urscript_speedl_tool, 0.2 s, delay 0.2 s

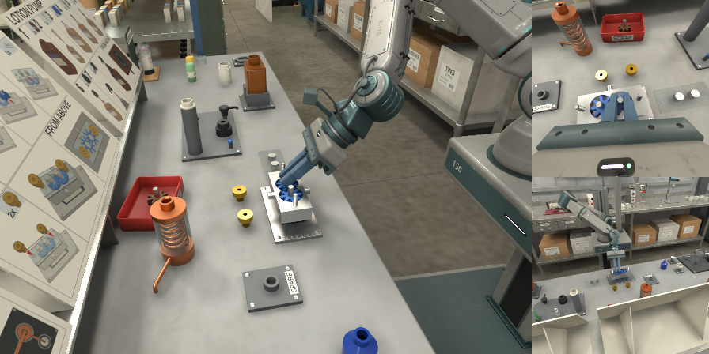R 25 423 600, -71 70 -5, -6 0 100, 10. Base. Camera 1296, -2 57 82, 100 4 0

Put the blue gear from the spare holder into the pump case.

speedl(in_tool([0.000, 0.000, 0.000, 0.02, -0.03, 0.02]), a=5)
rq_move(203)
set_base([0.000, 0.000, 0.00])
